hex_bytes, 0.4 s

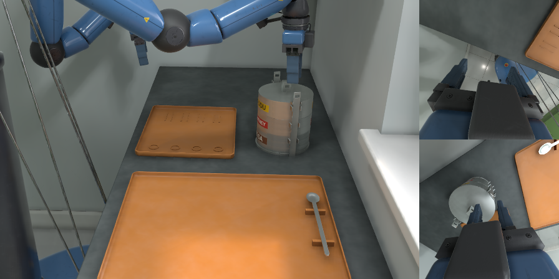R 217 447 1239, 5 100 -2, -30 0 -96, 37. L -219 527 1655, 13 99 11, 13 9 -99, 94. Base. Camera 1494, 0 45 89, 100 0 0

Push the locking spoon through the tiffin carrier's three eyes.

904A758E97CA865B949BE800800800800800800000800800800
